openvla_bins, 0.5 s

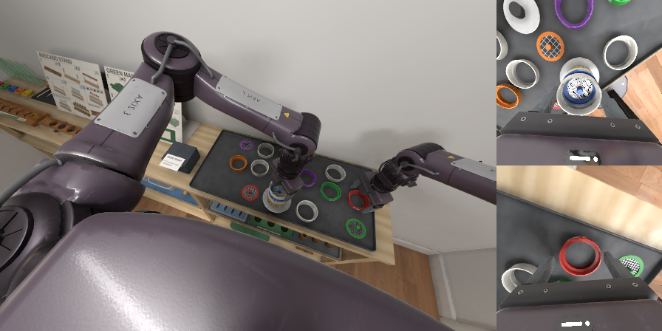R 451 132 669, 0 53 85, 8 84 -53, 95. L 120 82 605, 0 54 84, 42 77 -49, 80. Base. Camera 672, 0 -54 -84

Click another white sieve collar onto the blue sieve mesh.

128 132 133 127 128 128 219 127 136 140 128 128 128 165 128 128 128
